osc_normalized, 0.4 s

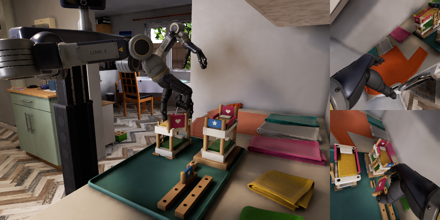R 562 -93 188, 1 0 -100, 67 74 0, 45, tips 15 6 125, 15 88 126, 7 45 62, -10 43 55, -22 42 51. L 350 454 311, 0 0 -100, -100 0 0, 96, tips 15 12 123, 21 -106 124, 4 -106 125, -13 -107 122, -28 -104 102. Base. Camera 888 -669 374, -53 81 -25, 84 54 -1

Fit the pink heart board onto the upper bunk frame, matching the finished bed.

[-0.174, 0.404, 0.096, -0.004, -0.001, -0.460, 0.38, 0.000, 0.000, 0.000, 0.000, 0.000, 0.000, 0.000, 0.000, 0.000, 0.000, 0.000, 0.000, 0.000, 0.000, 0.000, -0.001, 0.002, -0.001, 0.000, 0.000, 0.000, -1.00, 0.000, 0.000, 0.000, 0.000, 0.000, 0.000, 0.000, 0.000, 0.000, 0.000, 0.000, 0.000, 0.000, 0.000, 0.000, 0.000, 0.000, 0.000]
